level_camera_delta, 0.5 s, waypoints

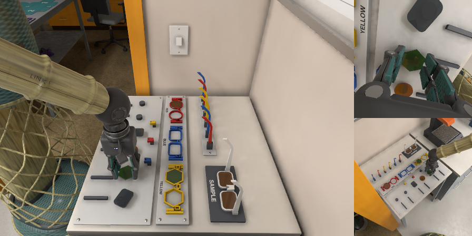R -151 560 444, 0 100 0, -100 0 1, 44. Base. Camera 592, 0 64 77, 100 0 0

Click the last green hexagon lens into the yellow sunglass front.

R527474485500499500495 B500500500
